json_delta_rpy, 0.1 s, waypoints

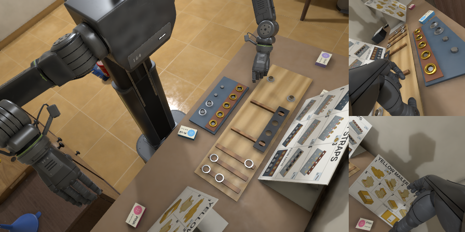R 329 -410 1195, 0 0 -100, 100 0 0, 81, tips 13 -10 103, 18 89 104, 3 90 105, -11 90 102, -24 88 86. L 347 322 854, -1 1 -100, -41 91 1, 27, tips 13 -12 91, 13 -66 92, 6 -37 62, -8 -34 55, -18 -33 50. Base. Camera 653 -321 1690, -46 28 -84, 72 67 -17

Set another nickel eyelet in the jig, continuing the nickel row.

{"right": {"position": {"x": 0.1, "y": -0.5, "z": -0.2}}, "left": {"position": {"x": 31.2, "y": 58.2, "z": -14.2}, "rotation": {"roll": -0.6, "pitch": -0.5, "yaw": -1.3}, "grip": 0.34, "thumb": {"thumb_x": 0.0, "thumb_y": -0.1, "thumb_z": 0.0}, "index": {"index_x": -0.1, "index_y": -0.1, "index_z": 0.0}, "middle": {"middle_x": 0.0, "middle_y": 0.0, "middle_z": 0.1}, "ring": {"ring_x": 0.0, "ring_y": 0.1, "ring_z": 0.0}, "little": {"little_x": 0.2, "little_y": 0.0, "little_z": 0.0}}, "base": {"forward": 0.3, "left": -0.4, "turn_left": 0.0}}
